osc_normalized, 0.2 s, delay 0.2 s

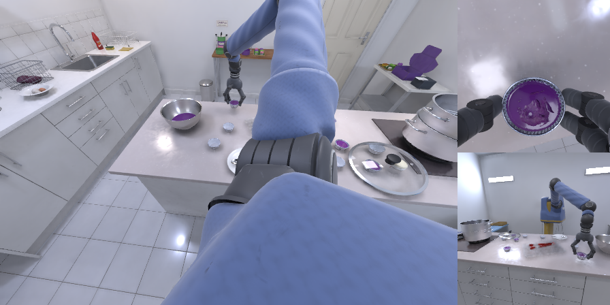R 530 -995 74, 0 -1 -100, 100 -1 0, 66, tips 0 -47 176, 15 41 178, -15 42 178. Base. Head -62 48. Camera 92 -82 663, 31 -58 -75, -88 -47 0

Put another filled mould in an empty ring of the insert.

[0.002, 0.001, 0.289, 0.000, 0.000, 0.000, 0.33, 0.000, 0.000, 0.000, 0.000, 0.000, 0.000, 0.000, 0.000, 0.000, 0.000, 0.000, 0.000, 0.000, 0.000]
